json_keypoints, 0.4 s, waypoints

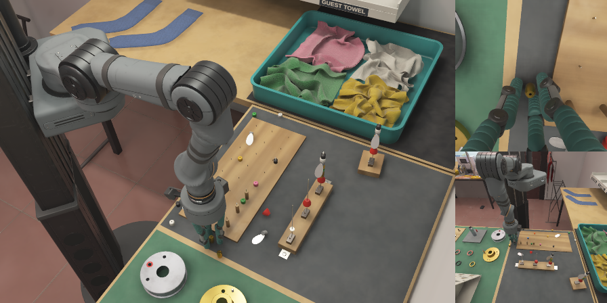R 262 -323 813, 0 0 -100, -2 100 0, 24. Base. Camera 185 -996 1908, 14 64 -75, 95 -31 -9
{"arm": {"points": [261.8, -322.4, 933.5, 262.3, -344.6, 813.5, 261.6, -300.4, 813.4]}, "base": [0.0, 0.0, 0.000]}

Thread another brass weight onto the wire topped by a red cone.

{"arm": {"points": [261.6, -322.3, 933.4, 262.0, -336.0, 813.5, 261.6, -308.7, 813.4]}}
